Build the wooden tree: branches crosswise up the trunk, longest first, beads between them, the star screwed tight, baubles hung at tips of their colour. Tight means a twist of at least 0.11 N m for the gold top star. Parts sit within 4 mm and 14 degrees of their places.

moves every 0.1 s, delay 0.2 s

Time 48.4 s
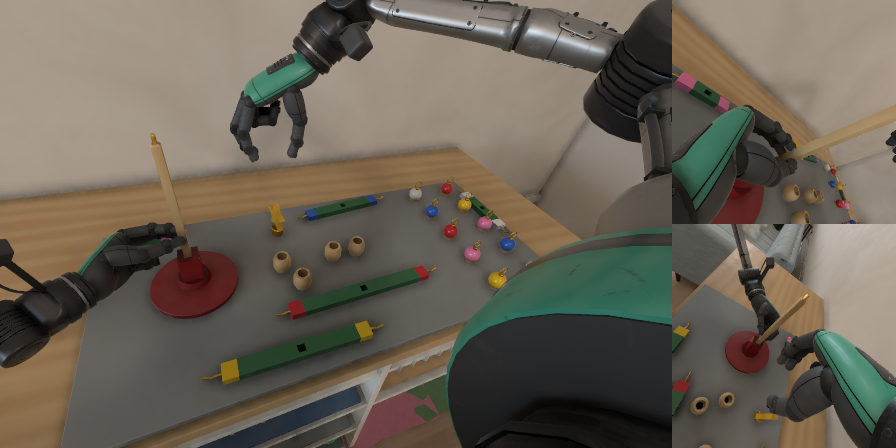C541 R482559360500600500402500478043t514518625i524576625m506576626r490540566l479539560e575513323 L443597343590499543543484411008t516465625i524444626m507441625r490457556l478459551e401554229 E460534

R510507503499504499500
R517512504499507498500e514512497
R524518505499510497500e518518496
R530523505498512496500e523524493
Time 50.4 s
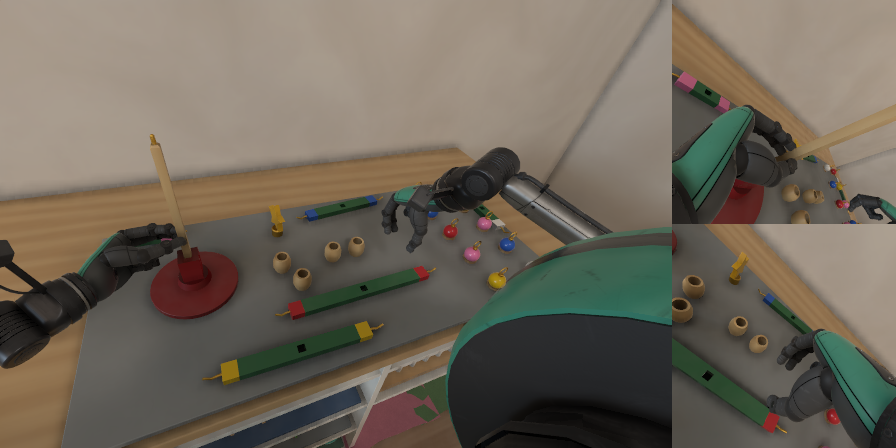C541 R543600360501600498453502588043t514518625i524576625m506576626r490540566l479539560e610564278 L443597343590499543543484411008t516465625i524444626m507441625r490457556l478459551e401554229 E460534

hold
hold
hold
Lt500493498i499504498m500504498
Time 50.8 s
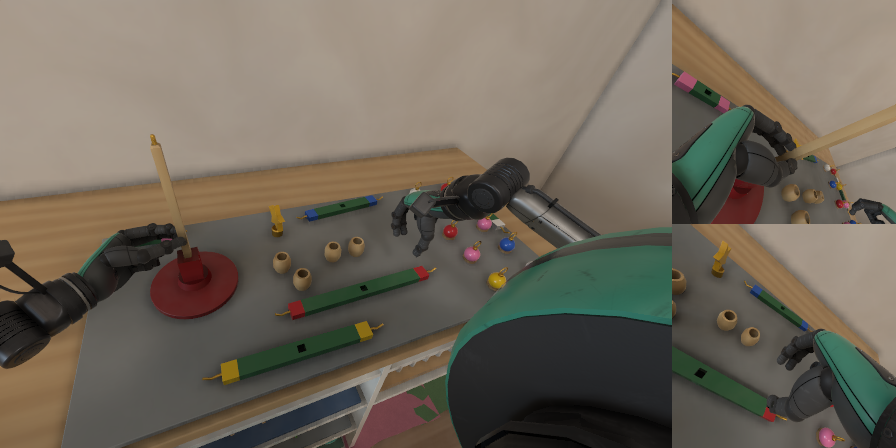C541 R545601359500600500461500592043t514518625i524576625m506576626r490540566l479539560e610566273 L443597343590499543543484411008t516465625i524444626m507441625r490457556l478459551e401554229 E460534

L500501500499501501500t500498500i500501500m500501500
Lt500501500i500499500m500499500
R499500499t501500500i500499500m500499500 L499500500500500500500t500501500i500498500m500498500
R493503494 L495500498t500502500i500498500m500498500
R485508488499500501500 L489500495t500502500i500497500m500497500
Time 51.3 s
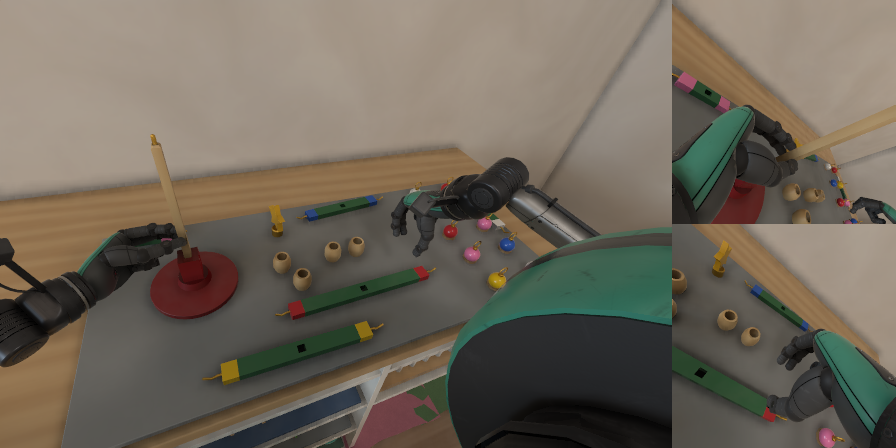C541 R545601359500600500461500592043t514518625i524576625m506576626r490540566l479539560e610566273 L443597343590500543542484411010t516467625i525443626m507440626r490457556l478459551e401553230 E460534

R477516481 L481499491t500506500i499492500m500494500r500501502l500501501
R473521478 L476499490t499506499i499491499m500494499r500504504l501502505
R479519483 L479499492m499496500r500501505l500501504
R488513490 L486499495r500501503l500501503
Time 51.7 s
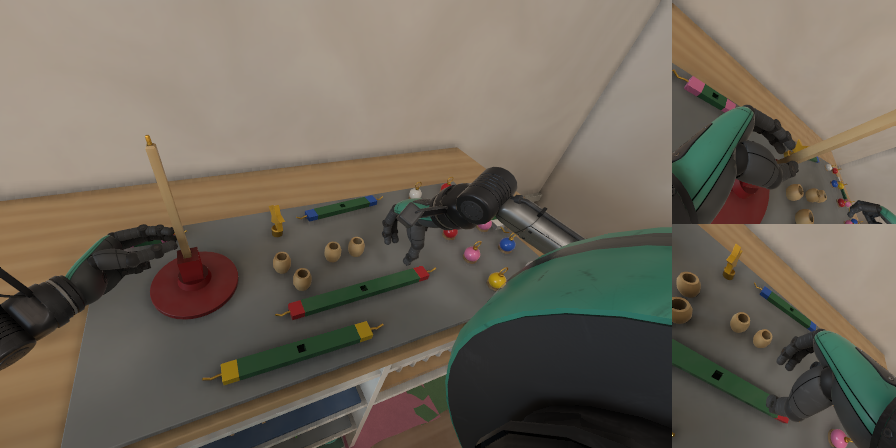C541 R540605355500600499461500592042t515518625i524575625m506575626r490540566l479539560e610567273 L438597341590500543542484411018t516470625i524439626m507436625r490457556l478459551e400552228 E460534

R495507496 L494499497r500499504l500500503
L498500499i500501500
Li500501500r500499503l500499503
Lr500500502l501500502
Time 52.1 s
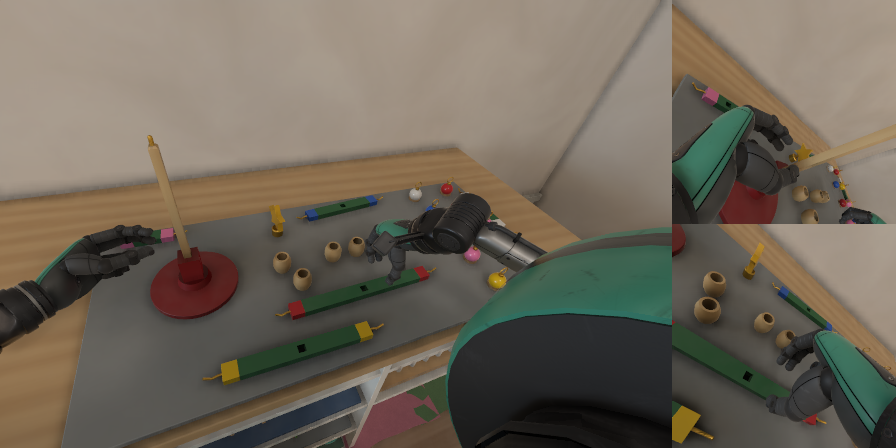C541 R534611349500600500461500592042t515518625i524575625m506575626r490540566l479539560e610568273 L432597339590499543542484411027t515474624i524432625m506432625r490459561l478461556e398551226 E460534

R501501500 Lt500499500
R502505500 Lr500501501
R503511500 Lr500501501l500501501
R503519500500500499500
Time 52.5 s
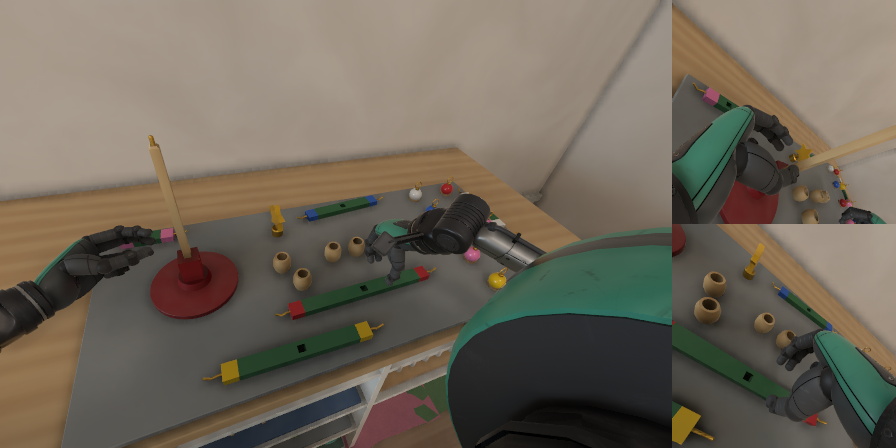C541 R534611350500600500461500592042t515518625i524575625m506575626r490540566l479539560e610568273 L432597339590499543542484411027t515474624i524433625m506432625r490459565l479460559e398551226 E460534

R502524500t500504500i500497500m500497500e500499500
R501521500t500506500i500495500m500495500
R501515500t500506500i500495500m500494500
R500508500t500506500i500495500m500494500
